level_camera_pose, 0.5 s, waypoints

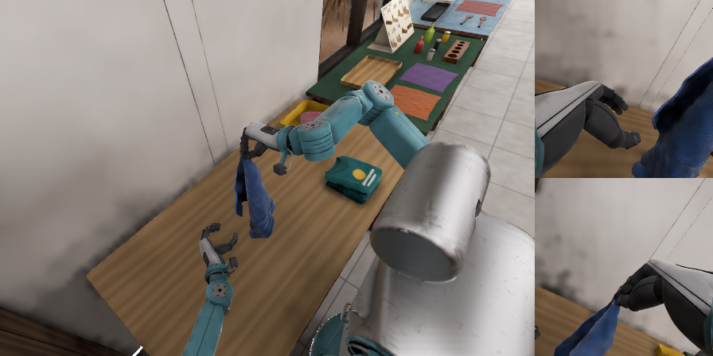R -91 491 521, -49 86 17, -59 -47 66, 0, tips 14 43 125, 21 48 125, 6 49 127. L -182 737 436, 39 36 85, 89 10 -45, 50, tips 15 -14 124, 21 -79 125, 4 -80 125. Base. Camera 1719, -5 75 66, 100 7 0
R477623380451586517441453566000t500500500i500500500m500500500 L455684359539536585589510455050t500500500i500500500m500500500 B500500500

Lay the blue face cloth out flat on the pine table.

R477623380455584531461451578000t505529486i498485492m499487493 L456678363538531587592500460050
